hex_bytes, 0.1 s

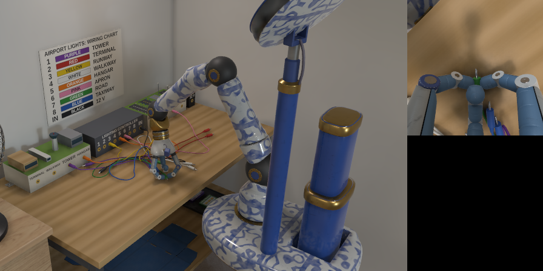R -100 959 1486, 15 95 -29, -95 21 21, 14, tips 0 -10 132, 12 9 132, 17 -10 95. Base. Camera 960, 2 46 89, 100 -4 0

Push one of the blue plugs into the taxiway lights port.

800800800800800800FFF800800800800800800800800800800800800
